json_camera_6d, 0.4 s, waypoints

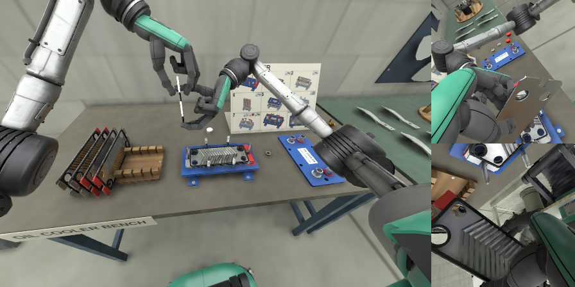R -89 -100 386, -96 15 -22, 12 98 13, 81, tips 15 1 125, 24 97 126, 7 96 125, -10 43 56, -22 42 51. L -84 -127 335, 4 84 55, -99 10 -8, 18, tips 15 -30 124, 23 -63 125, 7 -64 125, -10 -41 64, -22 -40 58. Base. Head -14 37. Camera 1296, 3 -71 -70
{"right": {"position": [-0.089, -0.100, 0.386], "rotation": [-0.233, -0.099, 0.967, 0.123, 0.984, 0.130], "gripper": 0.081, "thumb": [0.015, 0.001, 0.125], "index": [0.024, 0.097, 0.126], "middle": [0.007, 0.096, 0.125], "ring": [-0.010, 0.043, 0.056], "little": [-0.022, 0.042, 0.051]}, "left": {"position": [-0.084, -0.127, 0.335], "rotation": [0.125, 0.538, -0.833, -0.991, 0.104, -0.082], "gripper": 0.018, "thumb": [0.015, -0.030, 0.124], "index": [0.023, -0.063, 0.125], "middle": [0.007, -0.064, 0.125], "ring": [-0.010, -0.041, 0.064], "little": [-0.022, -0.040, 0.058]}, "base": [0.000, 0.000, 0.000], "head": [-0.243, 0.648]}

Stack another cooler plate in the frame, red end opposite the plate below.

{"right": {"position": [-0.089, -0.100, 0.386], "rotation": [-0.233, -0.099, 0.967, 0.123, 0.984, 0.130], "gripper": 0.066, "thumb": [0.015, 0.018, 0.125], "index": [0.023, 0.088, 0.127], "middle": [0.006, 0.087, 0.125], "ring": [-0.010, 0.044, 0.056], "little": [-0.022, 0.041, 0.051]}, "left": {"position": [-0.086, -0.153, 0.333], "rotation": [0.125, 0.538, -0.834, -0.991, 0.105, -0.081], "gripper": 0.018, "thumb": [0.015, -0.030, 0.124], "index": [0.023, -0.063, 0.125], "middle": [0.007, -0.063, 0.125], "ring": [-0.010, -0.040, 0.066], "little": [-0.021, -0.039, 0.059]}, "base": [0.000, 0.000, 0.000], "head": [-0.242, 0.649]}
